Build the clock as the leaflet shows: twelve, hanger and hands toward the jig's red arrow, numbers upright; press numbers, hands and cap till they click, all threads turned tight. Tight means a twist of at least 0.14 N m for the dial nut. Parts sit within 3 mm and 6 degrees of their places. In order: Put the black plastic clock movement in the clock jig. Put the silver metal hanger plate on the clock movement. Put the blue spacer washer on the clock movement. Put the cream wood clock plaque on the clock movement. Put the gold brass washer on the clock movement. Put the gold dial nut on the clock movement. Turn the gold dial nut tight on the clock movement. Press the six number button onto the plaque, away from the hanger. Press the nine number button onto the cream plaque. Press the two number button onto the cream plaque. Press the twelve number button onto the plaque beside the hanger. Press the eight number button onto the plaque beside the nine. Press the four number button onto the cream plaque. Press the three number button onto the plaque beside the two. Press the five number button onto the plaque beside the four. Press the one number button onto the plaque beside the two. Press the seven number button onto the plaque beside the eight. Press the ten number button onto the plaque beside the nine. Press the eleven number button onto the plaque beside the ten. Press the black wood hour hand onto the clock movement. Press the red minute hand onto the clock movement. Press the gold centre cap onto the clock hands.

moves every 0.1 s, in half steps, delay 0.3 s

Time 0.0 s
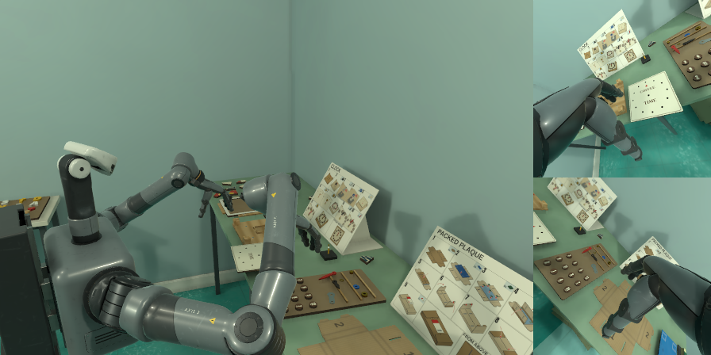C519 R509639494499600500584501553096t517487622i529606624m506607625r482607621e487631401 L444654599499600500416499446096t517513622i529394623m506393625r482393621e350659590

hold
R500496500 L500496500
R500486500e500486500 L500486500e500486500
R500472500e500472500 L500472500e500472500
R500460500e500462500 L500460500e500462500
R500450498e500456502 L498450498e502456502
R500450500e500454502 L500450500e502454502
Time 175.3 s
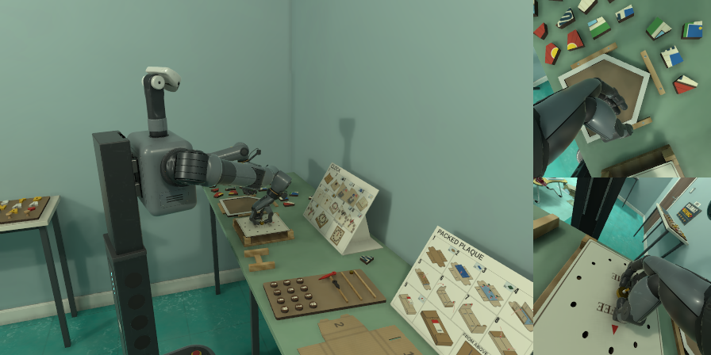C519 R485703671502600495401501490009t517528608i525563609m506543574r487540567e478622604 L475686740542571443529430435029t517476624i526431625m506430625r485430621e383643705

R504500499502566500500m500500497r500500497
R506498499502588502500t500505499i499495499m500500497r500500497e573504401
R506498499502602502500m500500497r500500497
R504500497502602502500t501505499m500500497r500500497e556482405
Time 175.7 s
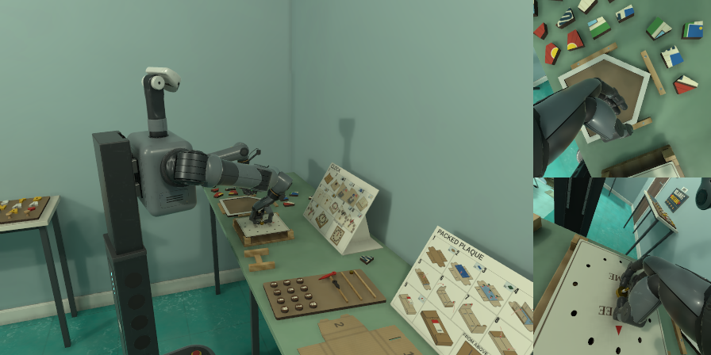C519 R485703672502600495402503519007t517529607i525561607m506543572r487540564e488623594 L475687740542570443528430435029t517476624i526431625m506430625r485430621e383644705

R502500498502588502500t502506498i500495498m500500497r500500497
R502500500502572502500m500500497
R502500500502566502500m500500497r500501498
R500500498502564502500m500500497r500501498e510506458
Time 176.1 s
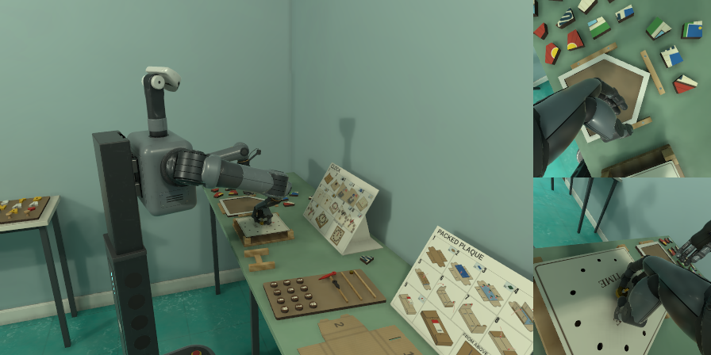C519 R486703671498600495439503579006t516530607i525561608m506543568r487540560e500619575 L475686740542571443528430435029t517476624i526431625m506430625r485430621e383643705

R498498498502562502500
R498500498502562500500
R500500498502570500500m500502499r500501499
R499500496502588500500
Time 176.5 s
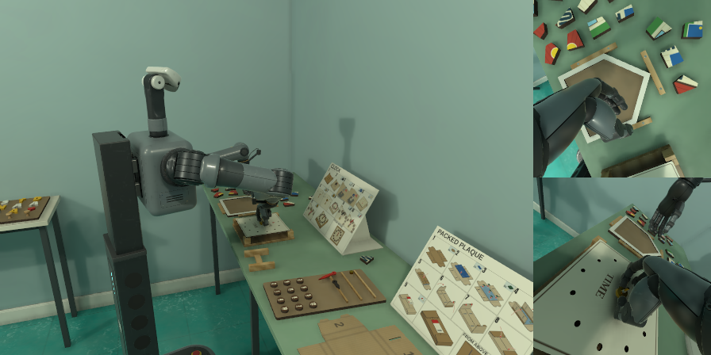C519 R486703671495600497482502598006t517530607i525561608m506543564r487541557e502620566 L475687740542570443529430435029t517476624i526431625m506430625r485430621e383644705

R499500496502602498500
R501500496500606498500e443582512
R499500496500608500500
R500500498500606498500e439556553
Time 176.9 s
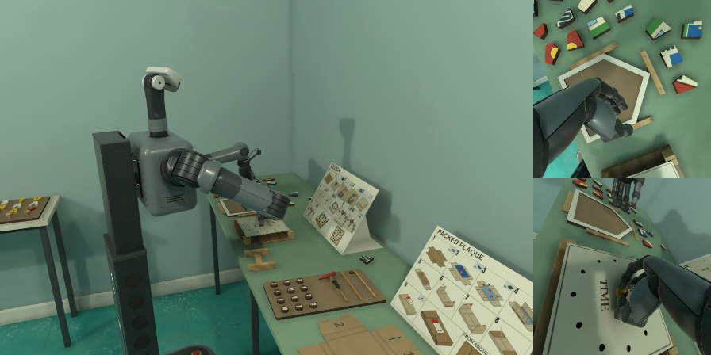C519 R486703670494600501543502590006t516530607i525561608m506545563r487542557e495638560 L475686740542571443529430435029t517476624i526431625m506430625r485430621e383643705

R497500496500604498500
R497500496498602498500e442524575
R498500498498592500500
R498500498498574498500
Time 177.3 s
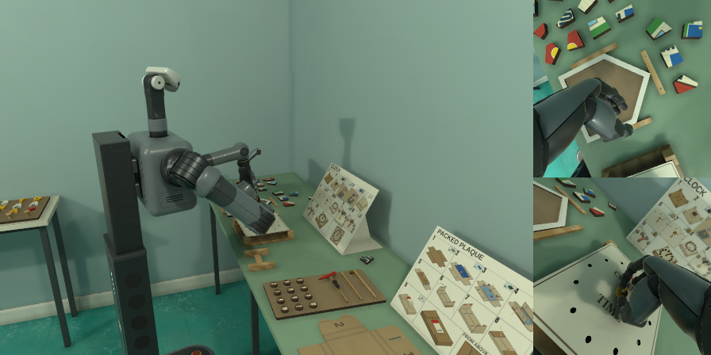C519 R486703670496600505594502533007t516530607i525561608m506545563r487542556e482651569 L475687740542571443529430435029t517476624i526431625m506430625r485430621e383644705

R497502496498552498500
R498500498498526500500
hold
R500500498498500500500
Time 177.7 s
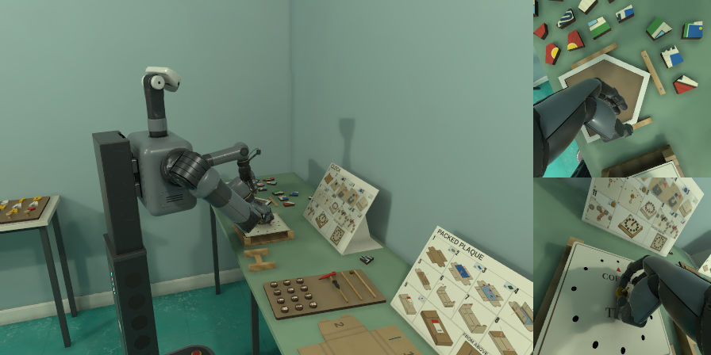C519 R485703670500600506598501479007t516530607i525561608m506545563r487542556e471653581 L475686740542571443529430435029t517476624i526431625m506430625r485430621e383643705

hold
R500500500t501503499i500497499
Rt500501500i500499500
R500500500500490500500t500499500i500501500
R502500500500474500500t500498500i500502500e524494481
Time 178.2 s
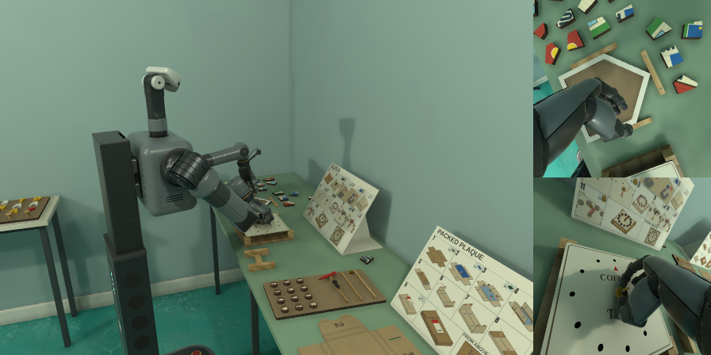C519 R485703669500600506597501476007t517530607i525561608m506545563r487542556e470653582 L475686740542571443529430435029t517476624i526431625m506430625r485430621e383643705

R504500499500454500500t500497500i500502500
R504498501500432500500t500497500i500503500
R502498502500416500500t500496500i500504500e562476437
R502498502500408500500
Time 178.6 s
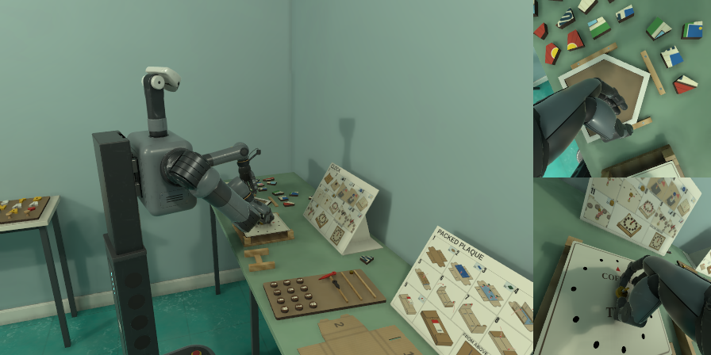C519 R485703670499600505600501495010t516528607i525563609m506545563r487542556e475652578 L475686740542570443528430435029t517476624i526431625m506430625r485430621e383643705

R502500502500404500500t500499500i500503500m500499504r500499504
R501500504500404500500t501500500m500498507r500499505e557452448
R501498504502404500500m500498507r500499505
R501498504500404502500m500500507r500499506
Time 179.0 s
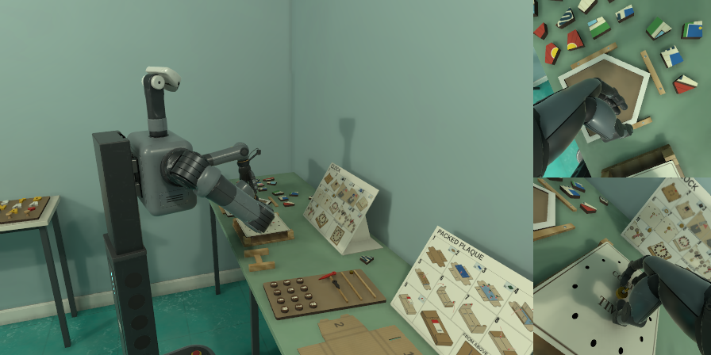C519 R486703670496600503582501557015t516524607i526567609m506545564r487542557e487646565 L475686740542570443528430435029t517476624i526431625m506430625r485430621e383643705

R501498504500406502500r500499505e546420498
R499498504500410502500m500501503
R499498504502420502500m500500502r500500502
R501498504502434502500
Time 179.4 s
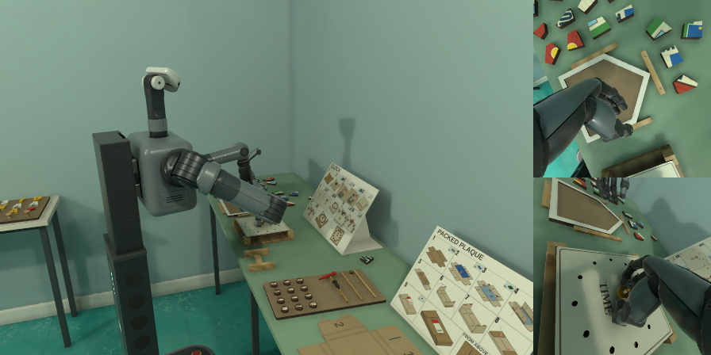C519 R486703671495600499524502597015t517524607i526568609m506544573r487540565e498632561 L475686740542571443529430435029t517476624i526431625m506430625r485430621e383643705

R503496504500454500500
R500496502500478500500
hold
hold
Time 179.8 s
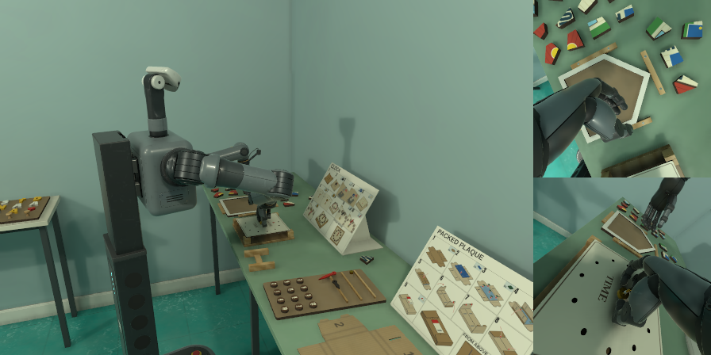C519 R486703671496600498475501597015t517524607i526568609m506544575r487540567e503615569 L475687740542571443529430435029t517476624i526431625m506430625r485430621e383643705

hold
hold
hold
Re496524488
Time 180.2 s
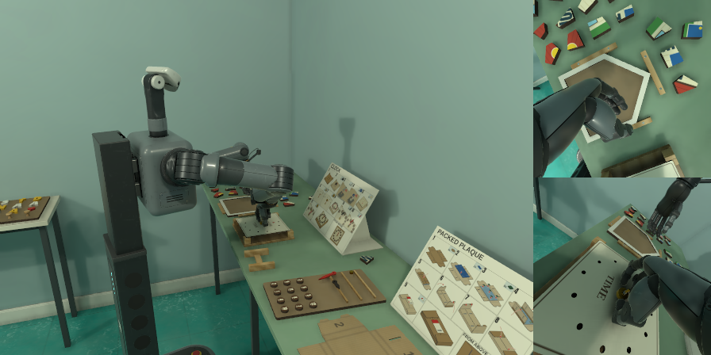C519 R486703671496600498473501596015t517524607i526568609m506544575r487540567e503614570 L475686740542571443529430435029t517476624i526431625m506430625r485430621e383643705

Re490554473
R502500498e482572470
Re476574471
R502502500e468576476
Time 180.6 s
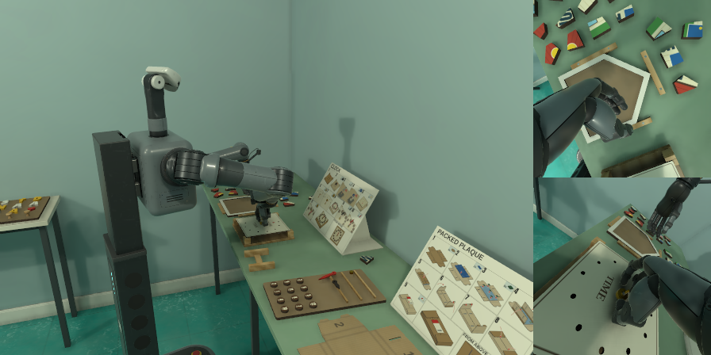C519 R485703671496600497473501596015t517524607i526568609m506544575r487540567e502620567 L475687740542570443529430435029t517476624i526431625m506430625r485430621e383643705

R502502500e461576481
R502500500e456574486
R502500498e451570493
R500502498e445568498
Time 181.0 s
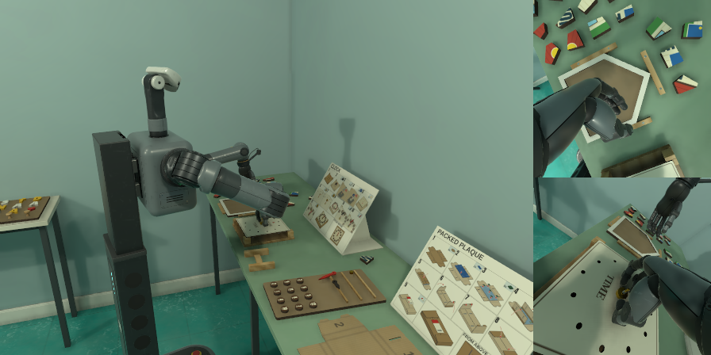C519 R486703671495600498472501596015t517524607i526568609m506544575r487540567e495636562 L475686740542570443529430435029t517476624i526431625m506430625r485430621e383643705

R500502498e446558503
Re464534505
hold
R502500500
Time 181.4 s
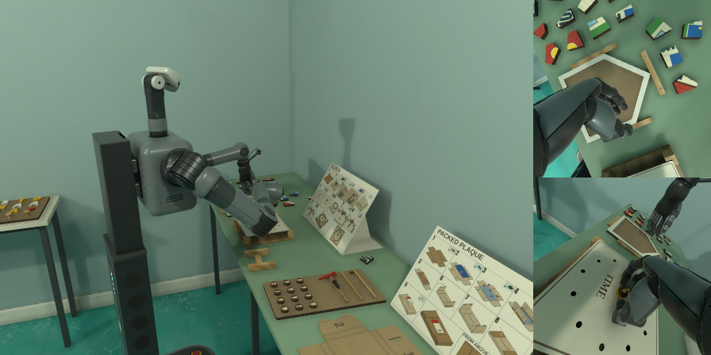C519 R486703671495600498472501596015t517524607i526568609m506544575r487540567e484651561 L475686740542571443529430435029t517476624i526431625m506430625r485430621e383643705

hold
hold
Rt500504500i499496500
R498500502t500505500
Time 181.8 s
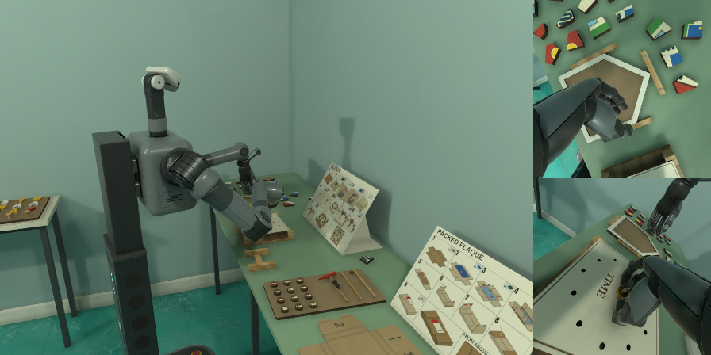C519 R486703671495600498472501596015t517524607i526568609m506544575r487540567e483652562 L475686740542571443529430435029t517476624i526431625m506430625r485430621e383643705

R500500502500502500500i499495500
R500500500500506500500i500496500
R500500498500520502500t500498500i500499500
R500500498500540502500t501500499i500498499m500500499r500500499
R499500496498568500500t501503499i500497498m500500497r500500497
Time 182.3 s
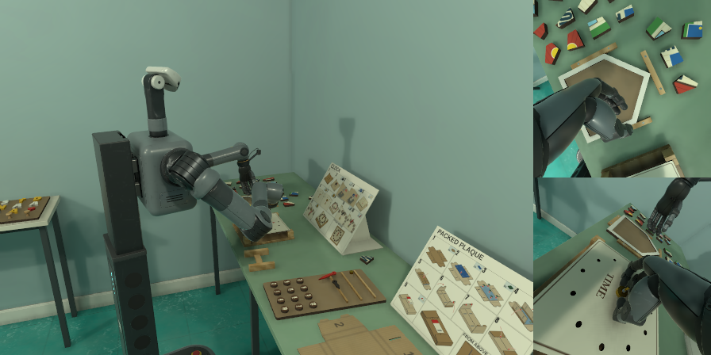C519 R486703671496600498473501596009t517528607i525564609m506544575r487540567e482652562 L475686740542571443529430435029t517476624i526431625m506430625r485430621e383643705

R499500496498592500500t501504499i500496498
R499500496500606500500m500500497r500500497
R499500494500610498500t500505499i499495499m500500497r500500497e432538518
R497500496500610498500m500500497r500500497e478508531
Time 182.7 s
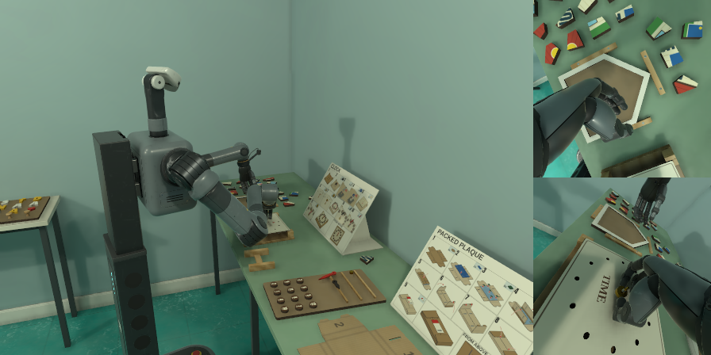C519 R486703671494600499512502599008t518528607i525562608m506544573r487540565e473660559 L475686740542571443529430435029t517476624i526431625m506430625r485430621e383643705

R498500498500610498500m500500497r500500497e485496549
R498500498500606498500t502505499i500494498m500500497r500500497
R497500496500600498500t502506498m500500497e448498576
R496500499498584498500m500500497r500501498e477486568
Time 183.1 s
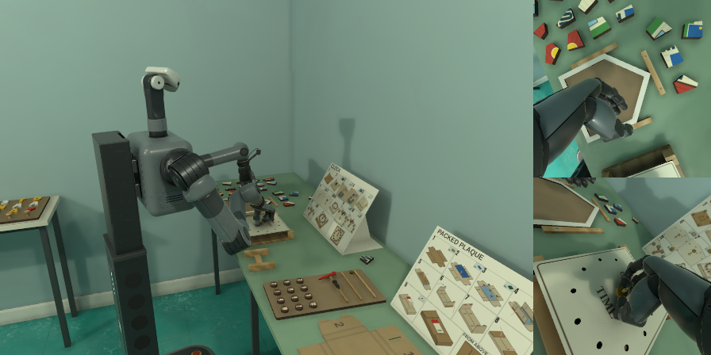C519 R486703670494600503580503559006t516530607i525561608m506544569r487540561e464664565 L475686740542570443529430435029t517476624i526431625m506430625r485430621e383643705

R496500501498566498500e504476556
R500500500498538500500t502505498i500496498m500501498r500501498
Rm500501498r500501499
Rt502503499i500497499r500501499
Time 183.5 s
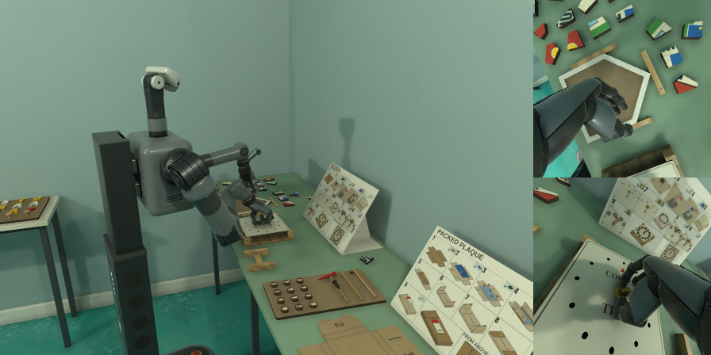C519 R485703670498600506600502495006t516530607i525560609m506544566r487541558e458662579 L475686740542570443528430435029t517476624i526431625m506430625r485430621e383644705

Rr500501500
Rt501502499i500498499m500500501
R500500500t500501500i500499500e512496498
R500500500500496500500t500499500i500500499m500500501r500499500e522494495
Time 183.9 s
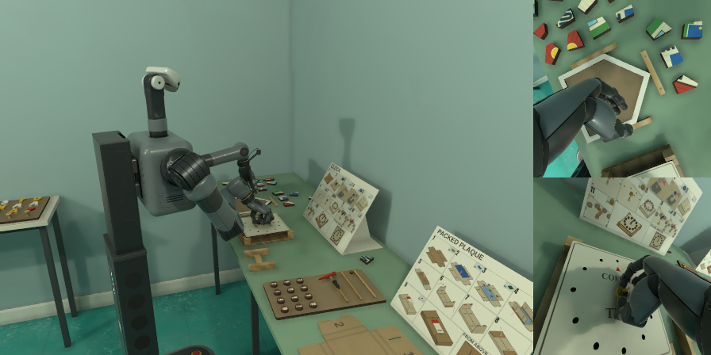C519 R485703670499600505599502484007t516529607i525560609m506545564r487542557e458661580 L475686740542571443528430435029t517476624i526431625m506430625r485430621e383643705

R502500500500480500500i500501500m500500499e532494481
R502500500500460500500t500498500i500502500m500500499
R502498502502436500500t500497500i500503500
R504498501502414500500t500495501i501506500m500500502r500500501e561490431
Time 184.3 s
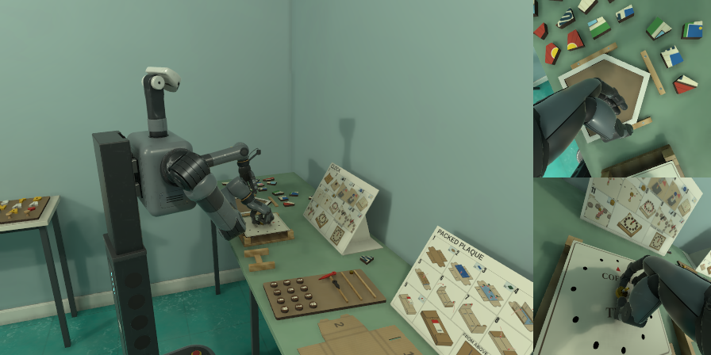C519 R485703670499600505599502488008t516528608i525561609m506545565r487542557e462660579 L475686740542570443529430435029t517476624i526431625m506430625r485430621e383643705

R504500501500402500500t501496500m500499506r500499505e561486427
R505498503500398500500t501499500m500498507r500498506
R501498504500398500500m500499507r500499506
R501498504502398500500m500500505r500500505e569446460
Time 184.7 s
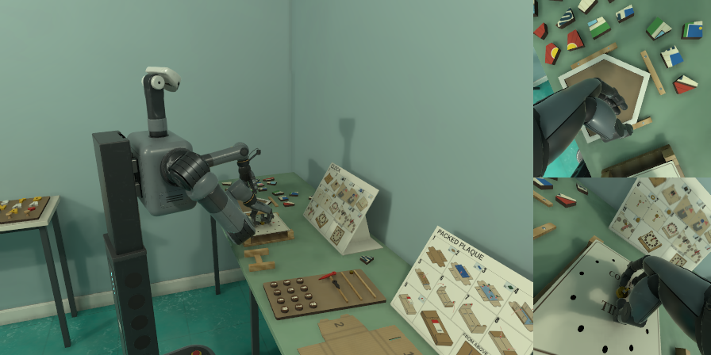C519 R486703670497600504592501540014t516524608i526566609m506545565r487541558e473658565 L475686740542570443528430435029t517476624i526431625m506430625r485430621e383643705

R501498504502398502500m500501504
R501498504500398502500r500500502
R501498506500404502500r500500501
R501498506500408502500
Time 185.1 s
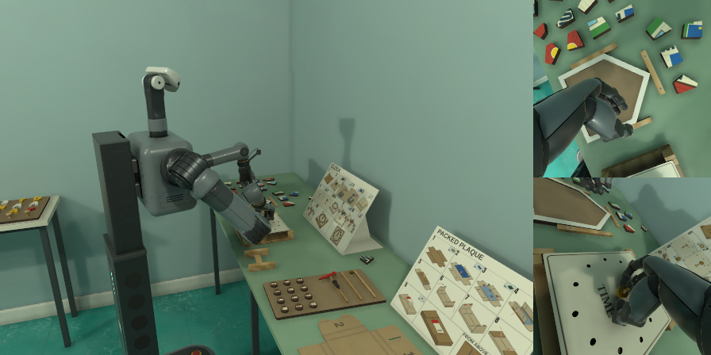C519 R486703671496600500539502592015t517524608i526568609m506543573r487540565e488648557 L475686740542570443528430435029t517476624i526431625m506430625r485430621e383643705

R501498504500412502500e524444553
R498498502500412502500
R494498503500408502500
R492498503500402500500
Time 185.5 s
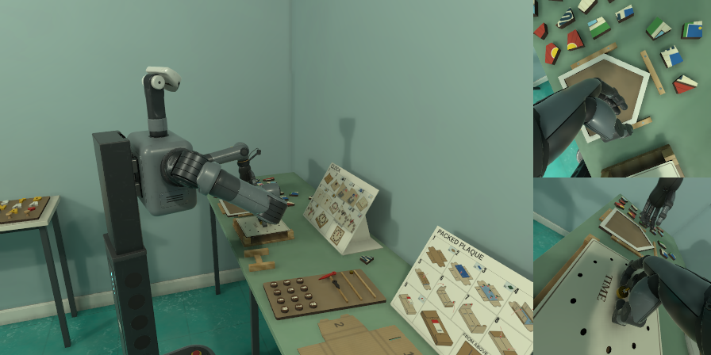C519 R486704671496600496469502595015t517524608i526568609m506544575r487540566e497632565 L475686740542571443529430435029t517476624i526431625m506430625r485430621e383643705

R490498503498402502500
R492498501498404502500e445474615
R492498499498412500500e436470610
R494498499498428500500e428472595
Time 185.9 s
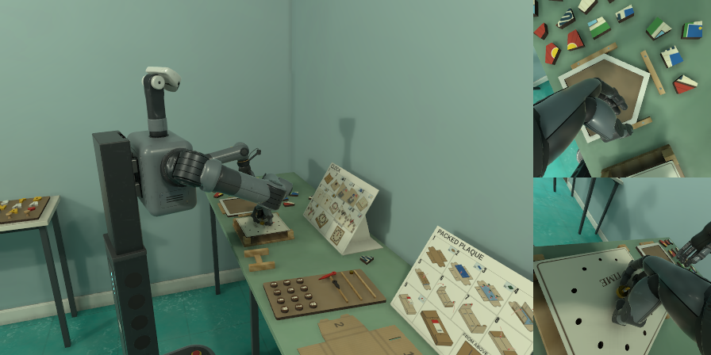C519 R486703671499600496415501553015t517524608i526568609m506544575r487540566e492629584 L475686740542571443529430434029t517476624i526431625m506430625r485430621e383643705

R494500499498450500500
R496498499500476498500
R498498498500492498500
hold
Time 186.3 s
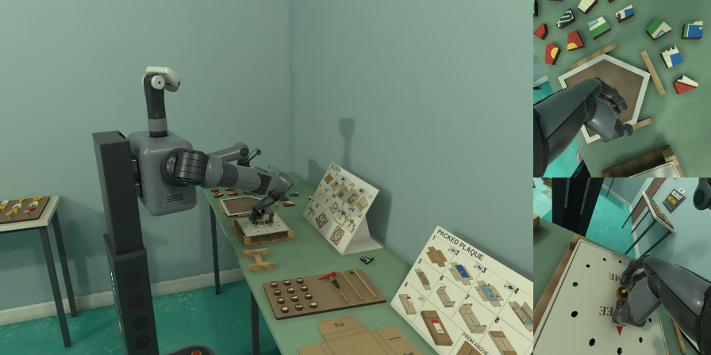C519 R485703672501600496400500496015t517524608i526568609m506544575r487540566e478624603 L475687740542571443529430435029t517476624i526431625m506430625r485430621e383643705

hold
R500500500498502500500t500505500i499495500
R498500498
hold
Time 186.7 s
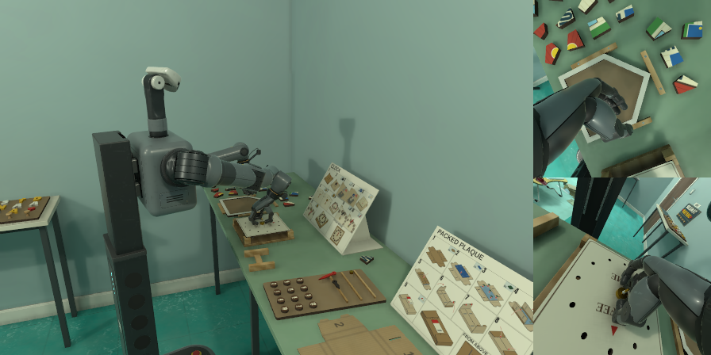C519 R485703671502600496401501489015t517524608i526568609m506544575r487540566e478623604 L475686740542571443529430435029t517476624i526431625m506430625r485430621e383643705

R500500498500504500500t500498500i500500499
R502500500500520500500t501500499i500499499m500500499r500500499
R502500500500540500500t501503498i500497498m500500497r500500497
R504500499500566500500t501505498i500495498
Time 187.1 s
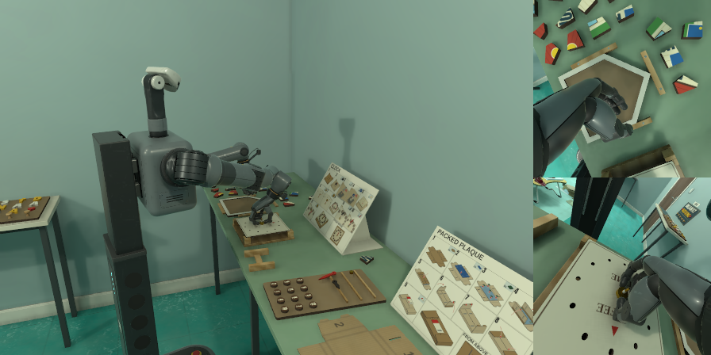C519 R484703671501600495400501491009t517528608i525563609m506544575r487540566e478624603 L475686740542570443529430435029t517476624i526431625m506430625r485430621e383643705

R506500499500588500500t501505499i500495499m500500497r500500497e570518395
R506500499502600500500t501505499m500500497r500500497
R504500497502602500500i500496499m500500497
R504500497502596502500t501505499i500495499m500500497r500500497e536496410
